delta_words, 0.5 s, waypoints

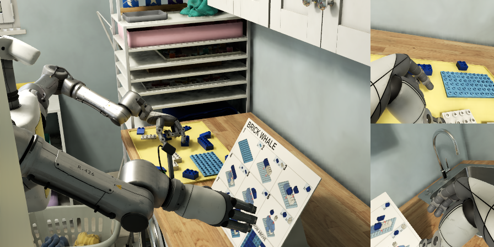R 90 552 902, 53 57 63, 76 0 -65, 49, tips 13 18 134, 25 83 135, 7 84 136, -11 84 131. L -69 741 1713, 31 71 -63, -89 0 -45, 36, tips 13 -15 134, 16 -86 136, 7 -47 80, -11 -43 71. Base. Camera 796, -1 36 93, 100 4 0

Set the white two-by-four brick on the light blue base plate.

R right 0 close 1t500500500i500500500m500500499r500501500 L left 13 down 3 near 38 cw 3 open 1t500500500i500500500m500500500r500500500
